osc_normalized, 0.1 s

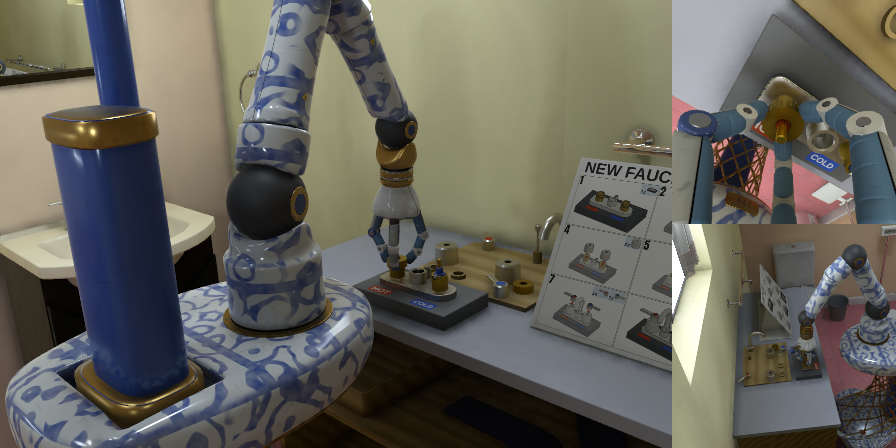R 409 81 79, 1 6 -100, 9 -99 -5, 31, tips 0 -24 146, 20 12 145, -21 11 146. Base. Camera -497 -747 539, 64 70 -30, 72 -69 -7

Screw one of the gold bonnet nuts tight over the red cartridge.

[0.000, 0.005, 0.000, 0.003, 0.011, -0.334, 0.77, 0.000, 0.000, 0.000, 0.000, 0.000, 0.000, 0.000, 0.000, 0.000, 0.000, 0.000, 0.000]
